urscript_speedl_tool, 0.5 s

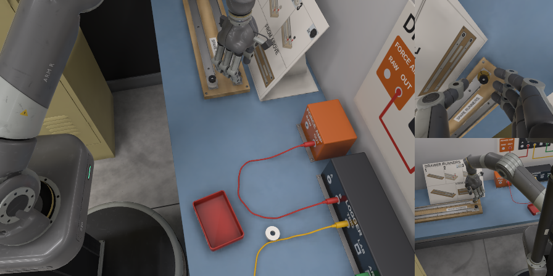R 58 734 695, 0 100 0, -68 0 -73, 51, tips 0 -45 177, 30 30 178, 0 29 179, -30 29 178. Camera 820, -4 86 51, 100 5 0

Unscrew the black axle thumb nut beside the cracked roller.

speedl(in_tool([0.000, 0.001, 0.032, 0.00, 0.00, 0.41]), a=5)
rq_move(220)
set_thumb([0.000, 0.030, -0.007])
set_index([0.000, -0.014, -0.004])
set_middle([0.000, -0.014, -0.004])
set_ring([0.000, -0.013, -0.004])
